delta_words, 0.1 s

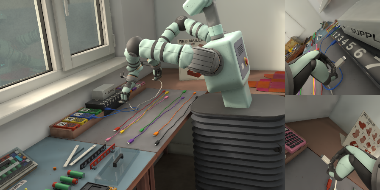R 52 506 1885, -10 99 6, 50 0 87, 0, tips 14 32 91, 16 43 92, 5 38 52. L -135 536 1581, -10 99 3, 35 0 94, 0, tips 14 -34 90, 16 -45 92, 6 -37 56. Base. Camera 573, -2 30 95, 100 8 0

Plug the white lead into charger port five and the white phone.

R left 1 tipaway 0t503516490i504485488m500500500 L left 2 down 2 away 1 tipaway 1t504479484i505519484m500500500 B500500500
